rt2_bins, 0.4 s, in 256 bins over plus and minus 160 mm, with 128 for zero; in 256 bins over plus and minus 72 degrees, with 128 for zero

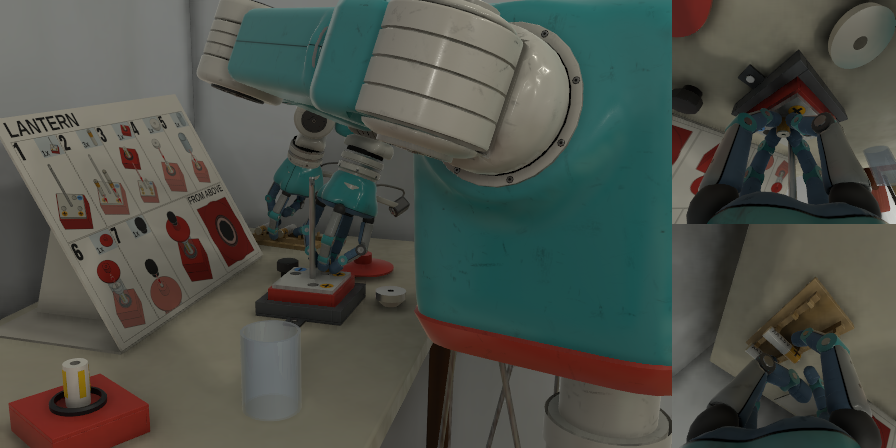R 651 -222 36, 34 -4 -94, -19 98 -11, 6, tips 0 23 85, 20 0 124, 0 43 123, -20 0 123. L 408 -35 56, 15 35 -93, -89 -36 -28, 10, tips 0 12 123, 13 0 123, 0 -12 122, -11 0 123. Base. Camera -231 739 357, 61 -76 -24, -78 -63 0

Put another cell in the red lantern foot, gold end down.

0 130 128 123 128 128 128 243 128 128 128 128 128 128 128 128 128 128 128 128 128 128 128 128 128 128 255 128 128 128 128 128 128 128 128 129 128 128 129 128 128 128
